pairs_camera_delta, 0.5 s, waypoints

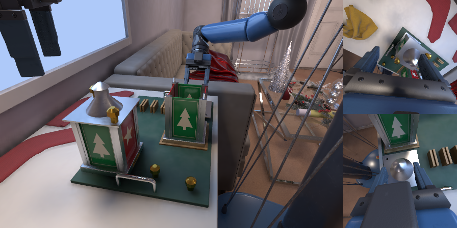R 93 -112 747, -14 96 -25, -98 -10 17, 64. L -209 -92 316, -3 85 53, -23 -52 82, 94. Base. Camera 1179, 0 -86 -51

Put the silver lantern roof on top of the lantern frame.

R: position x=-5 y=+48 z=-10 rotation rx=+0.3 ry=+0.1 rz=-0.1 | L: position x=+0 y=+0 z=+0 | base forward=+0 left=+0 turn_left=+0.0
